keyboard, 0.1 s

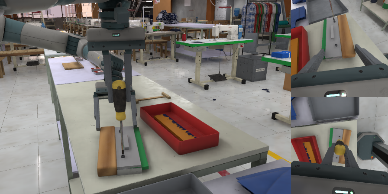R -69 196 605, 0 100 0, -99 0 -12, 31. L -104 352 780, 11 64 -76, -99 0 -14, 111. Base. Camera 389, -1 31 95, 100 2 0

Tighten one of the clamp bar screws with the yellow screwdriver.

R> s1 q12 x31 L> x4
